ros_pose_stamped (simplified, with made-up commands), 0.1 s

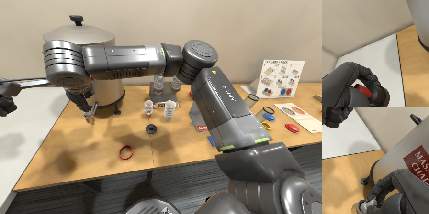R 534 29 194, 0 0 -100, 99 16 0, 5, tips 15 35 124, 24 55 125, 6 55 125, -10 43 56, -22 41 51. L 614 238 213, 0 0 -100, -100 -7 0, 36, tips 14 -20 125, 23 -71 125, 6 -71 125, -10 -43 56, -22 -41 51. Head -32 36. Camera 157 -44 499, 58 -43 -70, -51 -85 9
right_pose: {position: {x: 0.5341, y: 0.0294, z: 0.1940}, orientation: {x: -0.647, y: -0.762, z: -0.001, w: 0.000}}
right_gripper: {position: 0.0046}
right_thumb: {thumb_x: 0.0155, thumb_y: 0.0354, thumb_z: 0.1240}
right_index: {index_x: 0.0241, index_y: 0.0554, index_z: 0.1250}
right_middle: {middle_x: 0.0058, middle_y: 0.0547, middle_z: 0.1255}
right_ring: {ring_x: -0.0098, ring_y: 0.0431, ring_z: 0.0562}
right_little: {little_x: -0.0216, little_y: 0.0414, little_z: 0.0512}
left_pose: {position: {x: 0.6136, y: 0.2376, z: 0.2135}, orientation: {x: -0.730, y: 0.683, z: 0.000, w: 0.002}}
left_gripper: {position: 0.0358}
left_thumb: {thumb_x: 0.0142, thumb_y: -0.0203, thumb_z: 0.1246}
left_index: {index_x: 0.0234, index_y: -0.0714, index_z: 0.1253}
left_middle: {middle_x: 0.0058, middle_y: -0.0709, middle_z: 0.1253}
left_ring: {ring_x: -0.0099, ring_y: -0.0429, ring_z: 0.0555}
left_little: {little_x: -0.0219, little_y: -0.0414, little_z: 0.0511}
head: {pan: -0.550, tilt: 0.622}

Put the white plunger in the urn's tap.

right_pose: {position: {x: 0.5344, y: 0.0296, z: 0.1879}, orientation: {x: -0.647, y: -0.762, z: -0.002, w: 0.000}}
right_gripper: {position: 0.0000}
right_thumb: {thumb_x: 0.0165, thumb_y: 0.0428, thumb_z: 0.1217}
right_index: {index_x: 0.0230, index_y: 0.0509, index_z: 0.1233}
right_middle: {middle_x: 0.0062, middle_y: 0.0511, middle_z: 0.1235}
right_ring: {ring_x: -0.0099, ring_y: 0.0433, ring_z: 0.0559}
right_little: {little_x: -0.0213, little_y: 0.0414, little_z: 0.0512}
left_pose: {position: {x: 0.6137, y: 0.2374, z: 0.2135}, orientation: {x: -0.730, y: 0.683, z: 0.000, w: 0.002}}
left_gripper: {position: 0.0206}
left_thumb: {thumb_x: 0.0148, thumb_y: -0.0383, thumb_z: 0.1206}
left_index: {index_x: 0.0225, index_y: -0.0618, index_z: 0.1233}
left_middle: {middle_x: 0.0065, middle_y: -0.0634, middle_z: 0.1229}
left_ring: {ring_x: -0.0101, ring_y: -0.0428, ring_z: 0.0556}
left_little: {little_x: -0.0213, little_y: -0.0410, little_z: 0.0515}
